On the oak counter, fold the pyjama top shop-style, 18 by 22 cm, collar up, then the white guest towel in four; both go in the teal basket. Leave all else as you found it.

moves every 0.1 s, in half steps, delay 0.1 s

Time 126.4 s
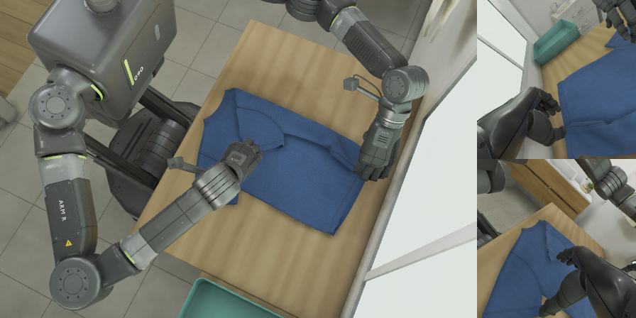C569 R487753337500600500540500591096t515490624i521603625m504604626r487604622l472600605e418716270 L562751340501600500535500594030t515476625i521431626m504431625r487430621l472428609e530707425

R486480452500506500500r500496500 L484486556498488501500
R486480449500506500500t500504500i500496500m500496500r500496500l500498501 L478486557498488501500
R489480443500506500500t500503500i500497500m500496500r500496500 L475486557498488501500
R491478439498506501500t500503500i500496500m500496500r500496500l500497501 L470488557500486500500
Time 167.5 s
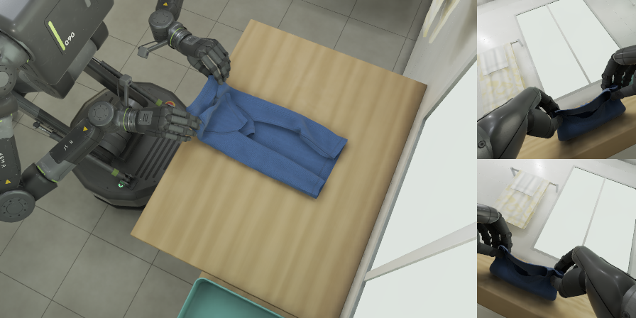C569 R462757369585552497550417476000t516543622i519559625m504558625r487552622l472555609e350764324 L476757400555553435450583524000t516454621i519440626m504443624r488447622l473445609e447758515

R544448476511500521500 L545448478510500522500e564476463
R549448476512500526500 L547448477513500527500r500501500e572468456
R550450475514500529500 L550450475514500529500t501478488e575462451
R552452473516500532500 L554452472515500531500e575454447
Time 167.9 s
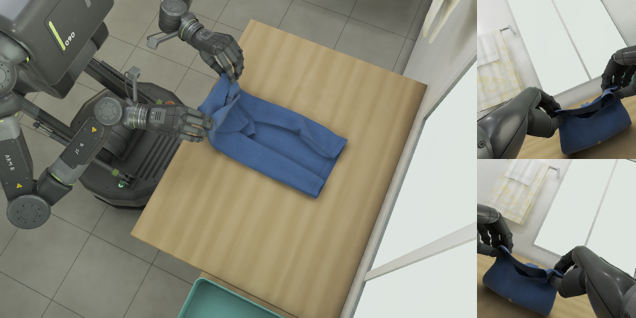C569 R471747364577564501561426470000t516543622i519559625m504558625r487552622l472554609e365760318 L486747395547564439438573529000t518454621i523440626m504444624r488447622l473446609e460754508

R557456470516500535500 L557458470517500534500
R563458469516500535500e591436479 L561460470518500536500
R566464466516500535500e586436485 L566464469518500536500
R568466465518500536500e581438493 L568466465516500535500
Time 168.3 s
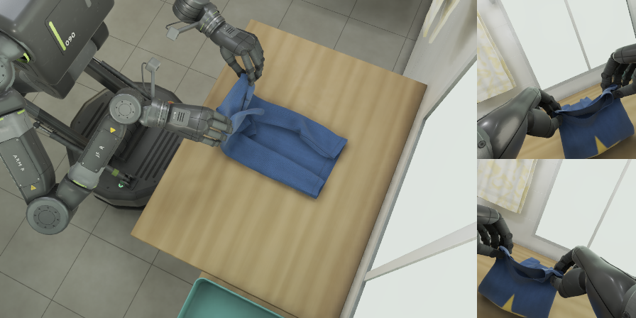C569 R483739358560580509576447463000t516543622i519559625m504558625r487552622l473554609e384750313 L497739389530580448423553537000t518454621i524440626m504444624r488448622l473446609e475744496

R568472465517498534500 L570472464515500533500
R568482465515498531500 L568482465514500532500
R567496468513500527500 L568494465513500527500
R563510469511500524500 L568512465511500524500
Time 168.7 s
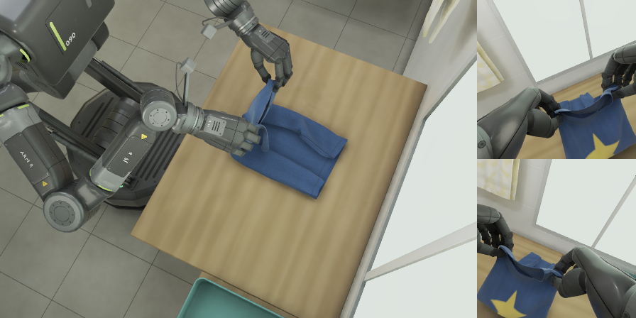C569 R497734351539590520587472459000t516543622i519559625m504558625r487552622l473554609e400738313 L511734382509590458414528542000t517454621i524440626m504444624r488448622l473446609e484734484

R561526470509500521500 L569528467509500521500
R559536469508502516500 L566538469508500516500m500507497
R554542472506502513500 L560542471507500515500
R549542476504500509500 L555542474507498510500
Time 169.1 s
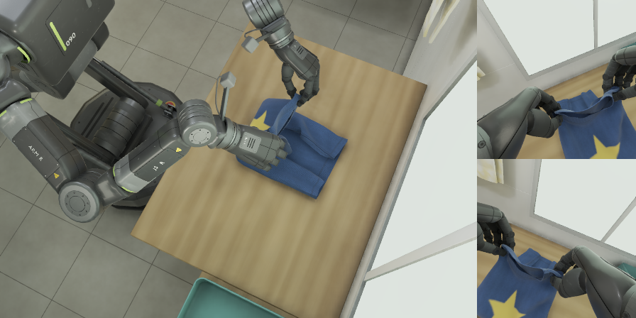C569 R509739345524593527590489457000t516543622i519559625m504558625r487552622l473554609e409733317 L525740375494593465411511544000t517454621i524441626m504444624r488448622l473446609e486730473

R545542478503500508500 L549542476504498507500t502478488
R539538479503500505500 L542540480502500503500
R535538480502502503500 L537538483502500503500
R532538484502502503500 L533538485502498503500
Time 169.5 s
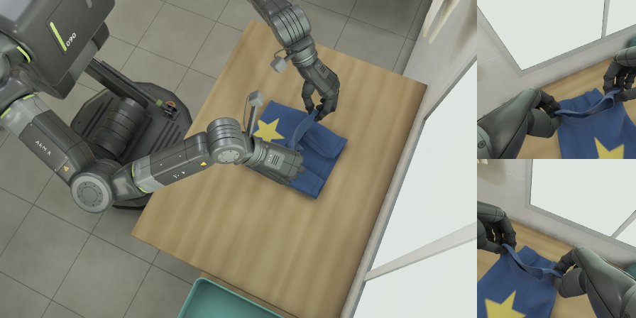C569 R519748340517594530590497457000t516543622i519559625m504558625r487552622l473554609e415731322 L536748370487594468410503544000t517454621i524441626m504444624r488448622l473446609e486729464

R529536486 L531538485
R526534488501500502500 L526536488501500502500
R523534488 L521534489
R520532490 L518530491
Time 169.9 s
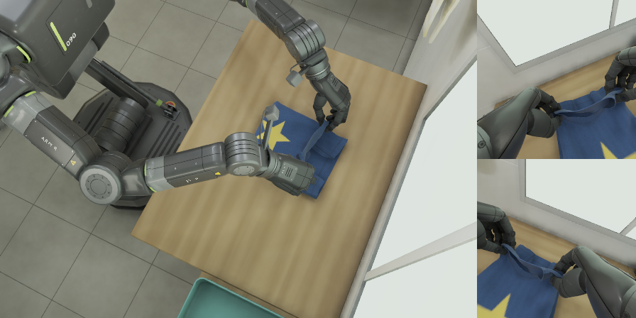C569 R526756337515594531590500457000t516543622i519559625m504558625r487552622l473554609e419731326 L542757367485594470410500544000t517454621i524441626m504444624r488448622l473446609e485728457

R513522494 L513524494
R505508497
hold
hold
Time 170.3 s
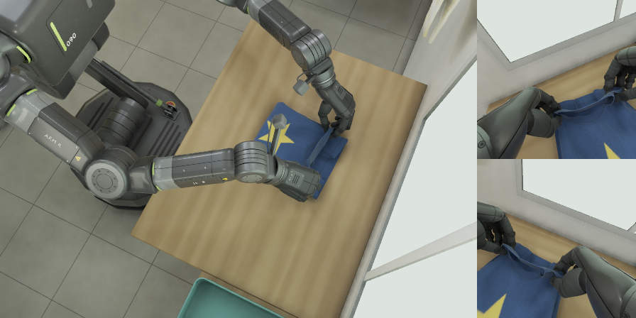C569 R529761335515594531590500457000t516543622i519559625m504558625r487552622l473554609e421730329 L545762365485594470410500544000t517454621i524441626m504444624r488448622l473446609e484729454

L498498501
hold
hold
hold
R497498502 L496496501
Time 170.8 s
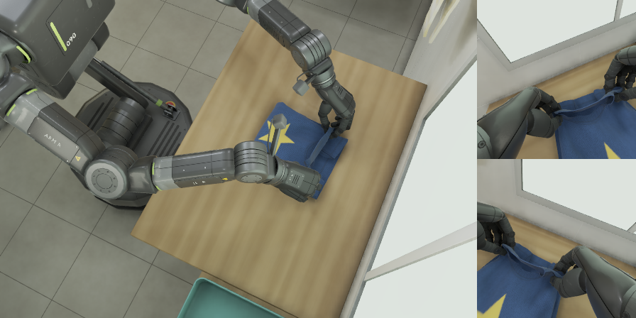C569 R529761335515594531590500457000t516543622i519559625m504558625r487552622l473554609e421730329 L545762365485594470410500544000t517454621i524441626m504444624r488448622l473446609e484729454

R495496503 L494494502
hold
hold
hold
R502500496 L505500497
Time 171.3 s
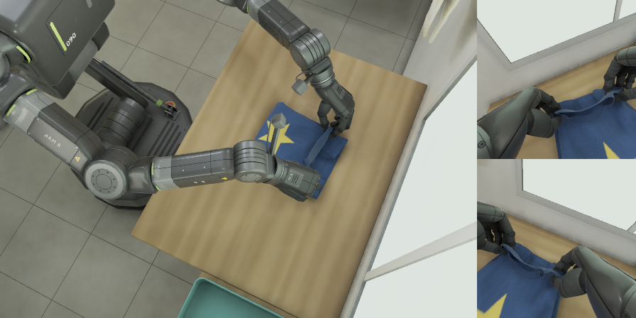C569 R529761335515594531590500457000t516543622i519559625m504558625r487552622l473554609e421731328 L545762365485594470410500544000t517454621i524441626m504444624r488448622l473446609e484729454

R507502493498500501500 L510502493
R511504491 L512502492498498501500
R509504492 L512500492
R507502493t502518492i501485495m500493498r500501500l500501500 L511498495t501485493i497516494m501505498r500499500l500499500
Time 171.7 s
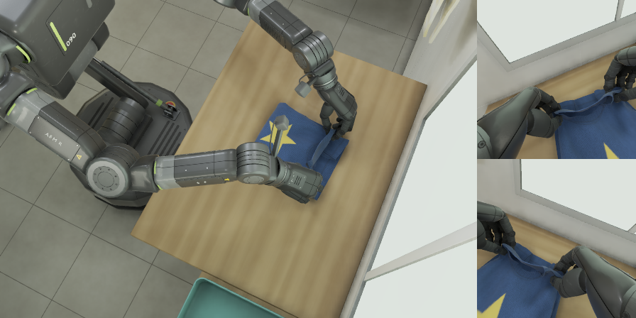C569 R530762334515594530590500457000t516543622i519559625m504558625r487552622l473554609e423729330 L547762364485594469410499543000t517454621i524441626m504444624r488448622l473446609e484728452

R507496496t500503498i502494498m500498499r500505500l500505500 L507498496t499500500i497506498m501500500r500495500l500495500
R506496498t499493502i502500500m500501500r500507500l500506500 L503498498501500497500t498511503i498501500m500497501r500493500l500494500
R503498498499500498500t499492502i501501500m500502500r500506500l500506500 L503498498499500496500t498512503i498500500m500497501r500494500l500494500
R502498499498500497500t499489502i500505500m500505500r500506500l500506500 L503498498498500497500t499515502i499496499m500494500r500494500l500494500
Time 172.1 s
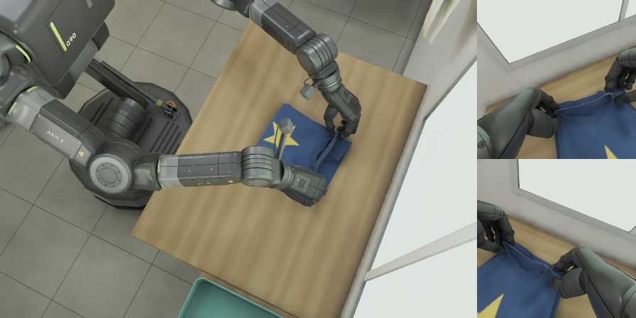C569 R532763333515594531590500457002t516540623i521558625m504558625r487556622l472559609e424727331 L549763363485594469410500543000t516457622i522441626m504443625r488444622l473441609e484726449

R502498499498500497500t500494500i500503500m500503500r500503500l500503500 L502498499498500497500t500506501i500498500m500498500r500498500l500498500
R502498499498500494500t500494500i500505500m500505500r500506500l500505500 L502496499497500495500t500506500i500495500m500495500r500494500l500495500
R502496499498500494500t500499500i500502500m500502500r500502500l500502500 L503496501498500494500t500501500i500498500m500497500r500497500l500497500
R503498498497502495500t500495500i500506500m500506500r500506500l500506500 L503498501498500494500t500505500i500494500m500494500r500494500l500493500
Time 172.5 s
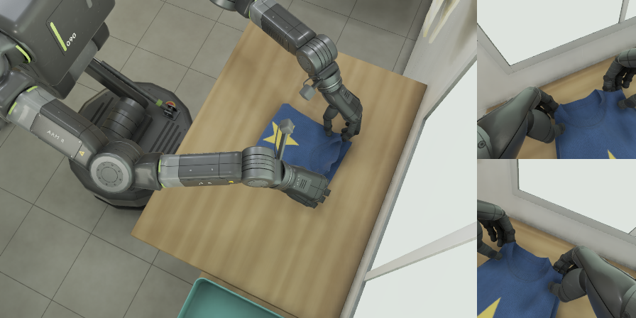C569 R533763332517594529590497457016t515531624i521562625m504562625r487562622l472564609e424728331 L550763362488594468410503543016t515470625i521438626m504438625r488438622l473436609e484727449

R505496497497500495500t500498500i500502500m500502500r500502500l500503500 L503498498497500495500t500501500i500498500m500498500r500498500l500498500
R508498495496500493500t500496500i500504500m500504500r500504500l500504500 L509498496496500493500t500503500i500496500m500496500r500496500l500496500
R512496492497500492500 L513496494496500491500t500502500m500498500
R516496492496500491500 L515496493496500491500
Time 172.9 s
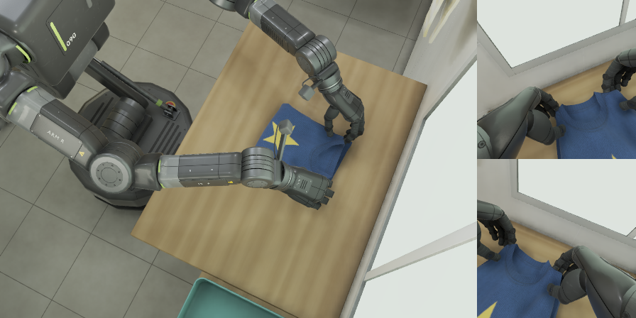C569 R535763331521594527590492457024t515527624i521567625m504567625r487567622l472569609e424728332 L552763361492594466410508543024t515473625i521434625m504433625r488433622l472431609e483727449

R517494494496500491500 L516496492496500491500
R517494494496500491500 L518494491495500492500
R515494493496500491500 L515492493495500492500
R510492493495500492500 L509492496496500491500
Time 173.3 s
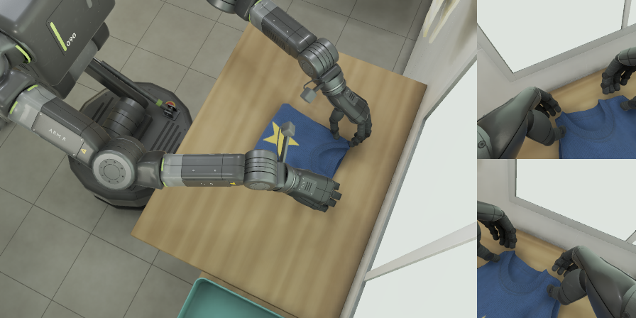C569 R539762329527593525589486457028t515526624i521568625m504569625r487569622l472571609e426727333 L556762359498593463411515543028t515474625i521432625m504432625r488431622l472429609e483727447

R505490497495500492500 L506490498496500491500
R501482497497500492500 L504482502497500492500e504494507
R497478492497502492500 L503476505496498493500
R496472491497500492500 L504470507496498493500
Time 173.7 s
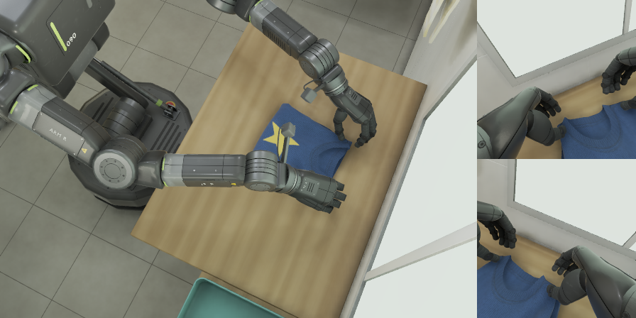C569 R541760328532592522588479458028t515526624i521568625m504569625r487569622l472571609e426728333 L558761359503592461412521543028t515474625i521432625m504432625r488431622l472429609e483727447

R495470492497500495500e495490484 L504470509497500495500
R493468490498500497500e496486486 L504468514
R490468488 L503468515501500497500
R485470488 L499468517
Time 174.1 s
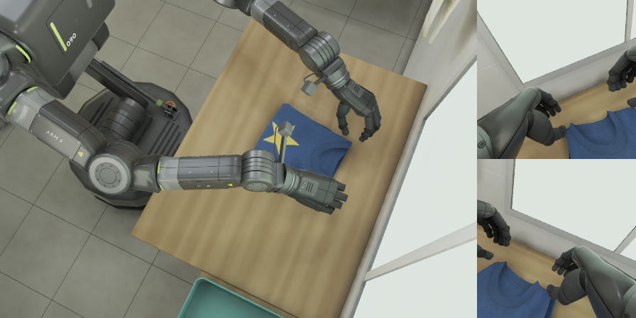C569 R541755325536591520587475458028t515526624i521568625m504569625r487569622l472571609e424727330 L560755360506591459413525541028t515474625i521432625m504432625r488431622l472429609e485726451

R480470487498500501500 L495472525502500499500
R470470484495502503500 L491472534504500499500
R465468482495502503500 L486470540507498500500
R458468480494502506500 L483468547507498500500
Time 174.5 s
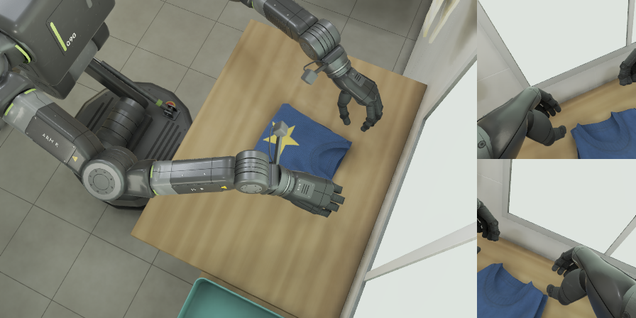C569 R537749323535592519587475458028t515526624i521568625m504569625r487569622l472571609e421726326 L560749365508591460413526542028t515474625i521432625m504432625r488431622l472429609e486725456

R454468480495502508500 L481470551510498501500
R448468479494502509500 L479470556510498501500
R448472479495502510500 L479470556511498502500
R464480485497500507500 L486480538
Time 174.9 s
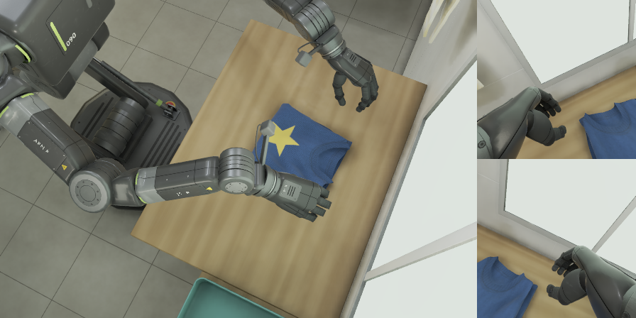C569 R528743318531594514588477457028t515526624i521569625m504569625r487569622l472571609e415726319 L556743376509594466412523542028t515474625i521432625m504432625r488431622l472429609e488725466

hold
L498498501
hold
hold
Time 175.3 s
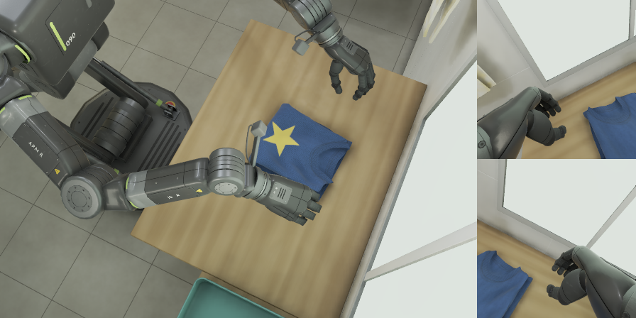C569 R524741316528595513588479458028t515526624i521569625m504569625r487569622l472571609e413725316 L555741381508595469412521542028t515474625i521432625m504432625r488431622l472429609e488724469

hold
L497496502
hold
R498496501
hold
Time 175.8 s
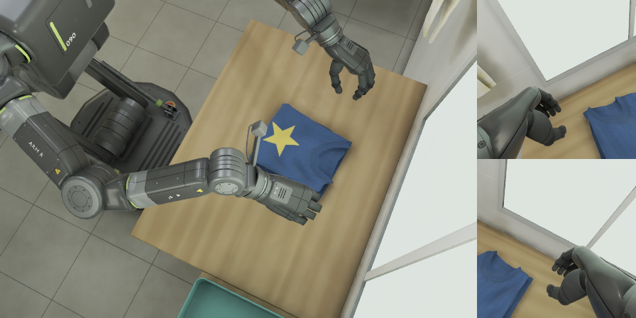C569 R524741316528595513588479458028t515526624i521569625m504569625r487569622l472571609e413725316 L555741381508595469412521542028t515474625i521432625m504432625r488431622l472429609e488724470

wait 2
R492504513498492504500t500496500i500504500m500504500r500504500l500504500 L484502498503508501500t500504500i500496500m500496500r500496500l500496500
R485510524497484507500 L472508497507518500500
R480514532495478508500 L463514495510522501500
R478516536495474508500 L458516494511524502500
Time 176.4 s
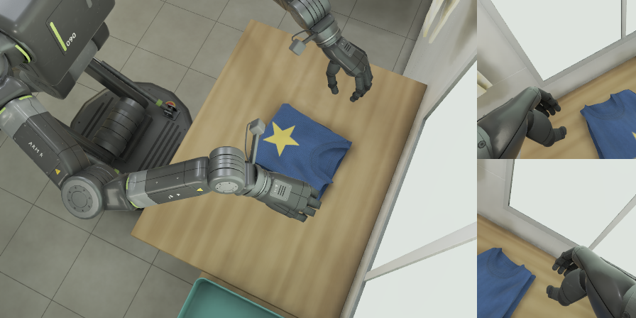C569 R522742318525596513591481463034t515523624i521571625m504572625r487572622l472574609e413725316 L552742380506596471414520548033t515477625i521429625m504429625r488428622l472426609e488724470

R476520540494472509500 L454518492513528501500e502496503
R475524542493472512500 L451520491513530501500
R477524546492470510500 L451522491513530501500
R480524546492470510500 L451524491514530500500
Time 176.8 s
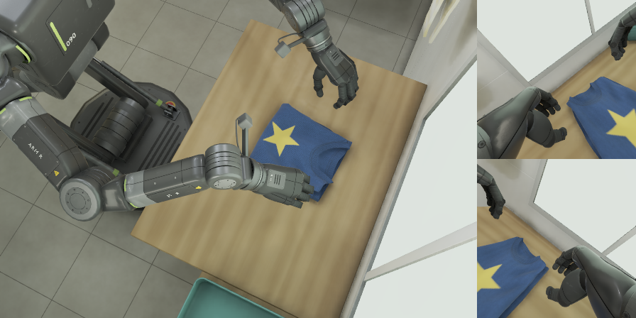C569 R518746326516598513597486482036t515522624i521572625m504573625r487573622l472574609e411727316 L543746379500598479425514565035t515478625i521428625m504428625r488427622l472425609e488724472

R480526546490470511500 L453526490513530498500
R482526545489472509500 L456526488513528498500
R483528544490474507500e506500506 L459528488512526497500
R486528540490476507500e507500507 L462528489512524497500
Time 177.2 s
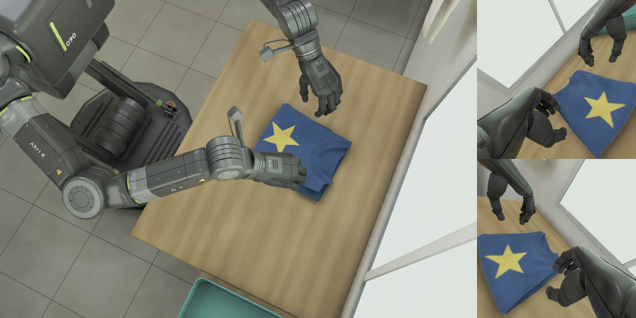C569 R514752336507599509600493503036t515522624i521572625m504573625r487573622l472574609e412728317 L534752377497599489440507580035t515478625i521428625m504428625r488427622l472425609e488726471

R489524534492480505500 L465526490511520498500
R490524533492482505500 L470524491509518496500
R492522529493486504500 L476520492507516496500
R493518526495488503500 L480516494505512497500
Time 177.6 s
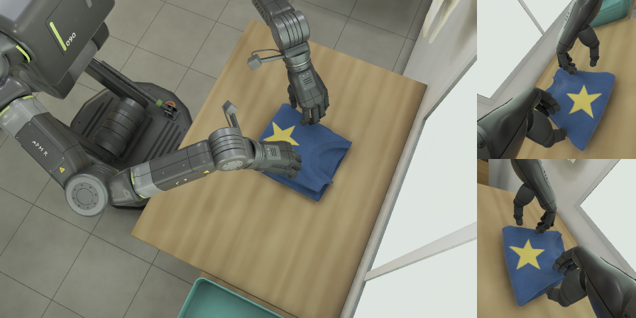C569 R511758343502600503598498519036t515522624i521572625m504573625r487573622l472574609e413729318 L527758375499600497454502589035t515478625i521428625m504428625r488427622l472425609e487727469

R495508515497492502500 L488510496504506499500
L494502499
hold
hold
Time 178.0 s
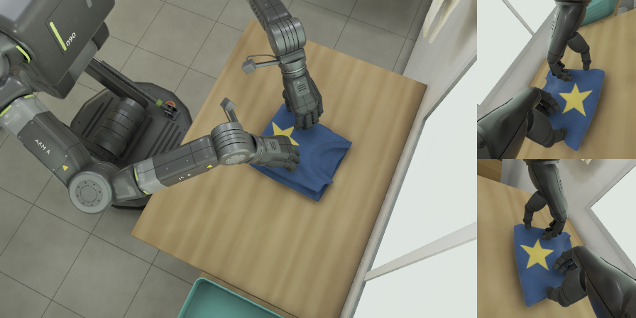C569 R511761346500600500597500525036t515522624i521572625m504573625r487573622l472574609e414730320 L524761375500600500459500591035t515478625i521428625m504428625r488427622l472425609e487728468

hold
hold
R499498498
hold
hold
R498498501
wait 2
R498506501 L497506499
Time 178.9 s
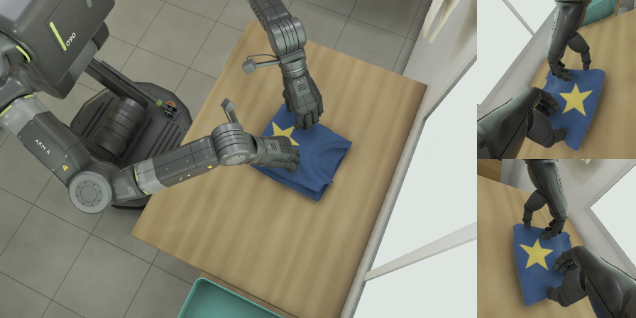C569 R511761346500600500597500525036t515522624i521572625m504573625r487573622l472574609e414730320 L524761375500600500459500591035t515478625i521428625m504428625r488427622l472425609e487728468

R499512503 L497512499499502498500
R499516503 L497518499
R499516503 L497516499
R497516502 L497516499
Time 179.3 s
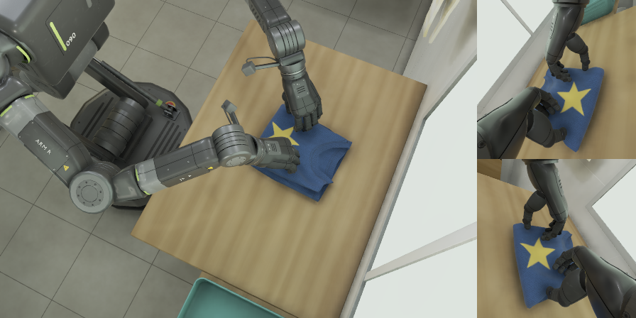C569 R511764346500600500597500525036t515522624i521572625m504573625r487573622l472574609e414731320 L524764374500600500459500591035t515478625i521428625m504428625r488427622l472425609e486729468

R497514502 L497514499
R498508501 L497508499
hold
L498500501t501501500
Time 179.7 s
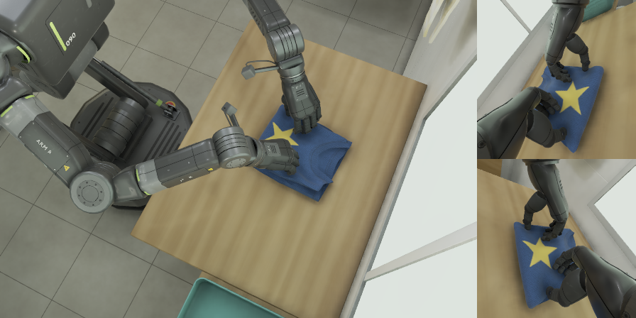C569 R511766346500600500597500525036t515522624i521572625m504572625r487573622l472574609e413732321 L524766374500600500459500591035t515478625i521428625m504428625r488427622l472425609e486730468

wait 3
Rt501499500
Rm500500501
R498500501
hold
L498500501
hold
hold
R498500501 L498500501t500501500
hold
R497500502m501500500
R490500507t500501500 L491500504
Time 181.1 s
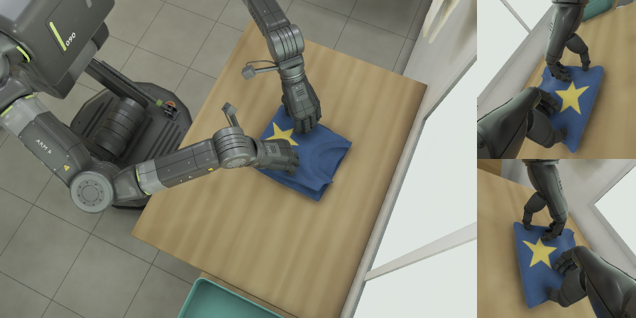C569 R511767346500600500597500525036t515521624i521572625m504572626r487573622l472574609e413732321 L524767374500600500459500591036t515479624i521428625m504428625r488427622l472425609e486731468

R482500509 L481500508t501501500
R476500511m500501499 L474500512
R472500511 L473500513
R470500512500500500500 L471500514m500499500
